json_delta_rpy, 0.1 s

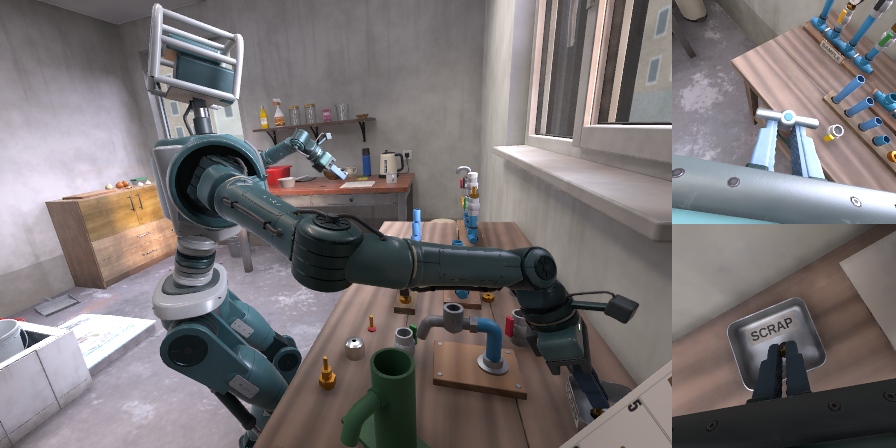R 522 -639 823, 28 -40 -87, -81 -59 1, 6. L 476 265 1063, 71 3 -71, 4 -100 0, 16. Base. Camera 76 -868 1222, 29 91 -28, 94 -33 -9

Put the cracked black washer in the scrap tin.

{"right": {"grip": 0.01}, "left": {"grip": 0.00}}
